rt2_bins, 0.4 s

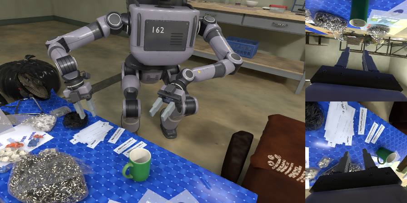R 438 -378 517, 13 29 -95, 22 92 31, 40. L 567 -122 582, 64 -65 -40, 73 68 5, 40. Camera 1181 -297 996, -84 21 -49, 20 98 7

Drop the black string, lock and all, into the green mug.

0 128 128 128 128 128 128 146 118 138 141 128 128 128 146
